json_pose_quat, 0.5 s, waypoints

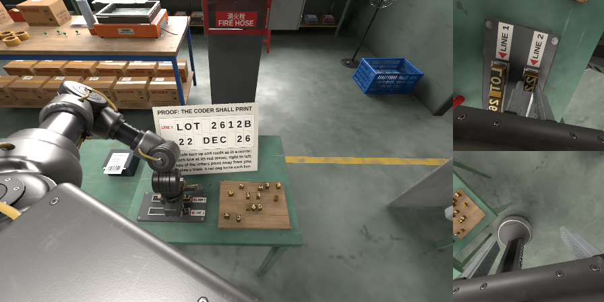R 441 -317 395, 0 0 -100, 0 -100 0, 110. L 314 336 29, 0 0 -100, -90 -44 0, 19. Base. Head 28 50. Camera 119 36 744, 57 30 -77, 47 -88 0
{"right": {"position": [0.441, -0.317, 0.395], "rotation": [0.000, -1.000, 0.000, 0.000], "gripper": 0.110}, "left": {"position": [0.314, 0.336, 0.029], "rotation": [0.002, -0.850, 0.527, -0.001], "gripper": 0.019}, "base": [0.000, 0.000, 0.000], "head": [0.487, 0.871]}

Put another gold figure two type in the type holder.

{"right": {"position": [0.441, -0.317, 0.396]}, "left": {"position": [0.315, 0.334, 0.027], "rotation": [0.001, -0.850, 0.527, -0.001], "gripper": 0.034}, "head": [0.485, 0.871]}
